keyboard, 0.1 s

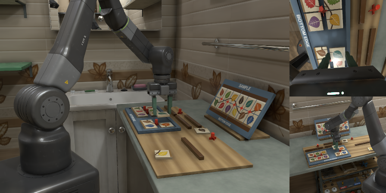R 68 301 1065, 1 100 0, 98 -1 21, 50. Base. Camera 1215, 0 22 98, 100 1 0

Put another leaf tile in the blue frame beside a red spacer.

> x1
